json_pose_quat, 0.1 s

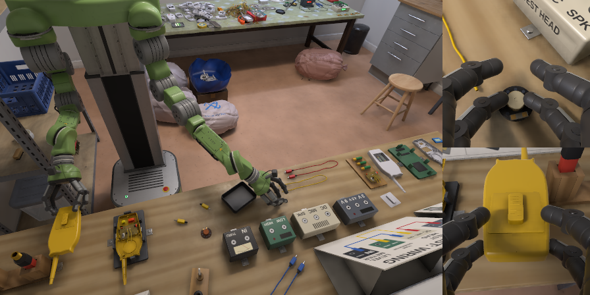R 586 -152 107, 85 -1 -52, -1 -100 0, 46, tips 18 -31 147, 18 31 146, -18 38 147, -18 -38 147. L 664 606 32, 38 71 -59, 89 -47 0, 24, tips 18 20 147, 18 -20 147, -18 -15 147, -18 15 147. Base. Camera 1085 229 846, -66 19 -73, 24 97 3
{"right": {"position": [0.586, -0.152, 0.107], "rotation": [0.003, 0.873, -0.004, 0.488], "gripper": 0.046, "thumb": [0.018, -0.031, 0.147], "index": [0.018, 0.031, 0.146], "middle": [-0.018, 0.038, 0.147], "ring": [-0.018, -0.038, 0.147]}, "left": {"position": [0.664, 0.606, 0.032], "rotation": [0.233, -0.764, -0.461, -0.387], "gripper": 0.024, "thumb": [0.018, 0.020, 0.147], "index": [0.018, -0.020, 0.147], "middle": [-0.018, -0.015, 0.147], "ring": [-0.018, 0.015, 0.147]}, "base": [0.000, 0.000, 0.000]}

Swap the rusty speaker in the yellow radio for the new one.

{"right": {"position": [0.585, -0.152, 0.108], "rotation": [0.002, 0.873, -0.005, 0.488], "middle": [-0.018, -0.005, 0.132], "ring": [-0.018, 0.005, 0.132]}, "left": {"position": [0.664, 0.606, 0.045], "rotation": [0.234, -0.764, -0.461, -0.386], "middle": [-0.018, 0.003, 0.140], "ring": [-0.018, -0.002, 0.140]}}
